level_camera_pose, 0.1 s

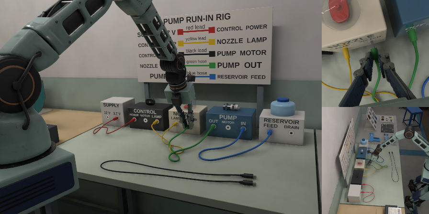R 85 354 1091, 18 91 36, 89 0 -45, 15. Base. Camera 416, -2 25 97, 100 6 0
R521589523518591536589500455015 B500500500

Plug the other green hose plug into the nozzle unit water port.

R523588526519591537589499455008
